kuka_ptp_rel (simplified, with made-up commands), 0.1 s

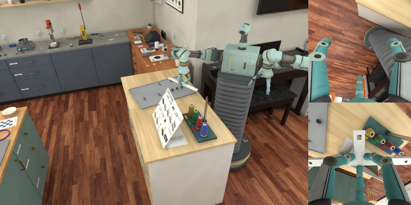R joints 107 55 -84 92 -134 142 124, 488 -356 347, 0 0 -100, 76 65 0, 26, tips 0 -21 145, 17 9 146, -20 11 146. L joints 117 45 -87 113 -109 128 -64, 404 205 377, 0 0 -100, 0 -100 0, 142, tips 0 82 147, 71 -41 147, -71 -41 147. Torso joints 439. Base. Camera 1945 140 1232, -73 -38 -57, -43 90 -5

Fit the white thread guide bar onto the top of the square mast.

R: PTP_REL {A1 0.09, A2 -3.31, A3 0.51, A4 -2.15, A5 -0.59, A6 0.60, A7 4.41}
R: GRIP(11.9)
